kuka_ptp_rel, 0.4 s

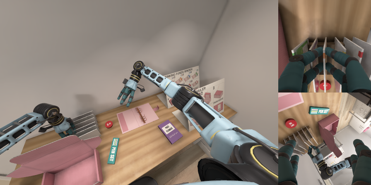R joints 69 21 -57 54 -68 102 45, 512 -59 1075, -45 64 -62, -83 -5 55, 112, tips 19 -66 131, 19 66 131, -19 66 131, -19 -66 131. L joints 66 52 -80 86 -104 80 43, 512 288 909, 0 0 -100, 99 15 0, 0, tips 19 6 130, 19 -7 131, -19 -7 130, -19 7 131. Torso joints 778. Base. Camera 134 -26 1484, 69 -24 -68, -33 -94 0

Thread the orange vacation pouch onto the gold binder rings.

R: PTP_REL {A1 0.03, A2 -0.06, A3 -0.01, A4 -0.15, A5 -0.01, A6 0.03, A7 -0.08}
L: PTP_REL {A1 -0.42, A2 1.25, A3 -0.07, A4 2.52, A5 -0.27, A6 -0.06, A7 1.33}
L: SET_thumb({thumb_x 0.0, thumb_y 1.0, thumb_z 0.0})
L: SET_index({index_x 0.0, index_y -1.1, index_z 0.0})
L: SET_middle({middle_x 0.0, middle_y -1.0, middle_z 1.0})
L: SET_ring({ring_x 0.0, ring_y 0.1, ring_z 1.0})
